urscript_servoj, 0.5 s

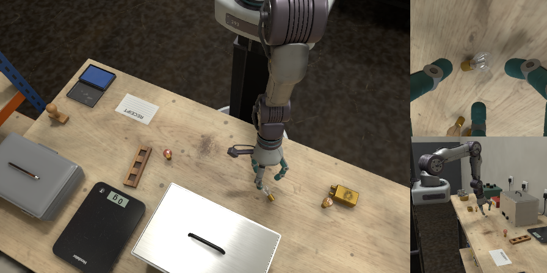R joints -28 69 111 -22 -150, 411 192 71, 32 17 -93, -95 6 -31, 51, tips 0 -32 123, 28 16 123, -28 16 123. Torso joints 884. Camera 731 205 875, -40 -23 -89, -45 89 -3
servoj([-0.4972, 1.2087, 1.9442, -0.3790, -2.6096])
rq_move(145)
set_thumb([0.000, -0.032, 0.123])
set_index([0.028, 0.016, 0.123])
set_middle([-0.028, 0.016, 0.123])
set_torso([0.884])

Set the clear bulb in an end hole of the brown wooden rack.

servoj([-0.4940, 1.2169, 1.8981, -0.3164, -2.7645])
rq_move(144)
set_thumb([0.000, -0.033, 0.123])
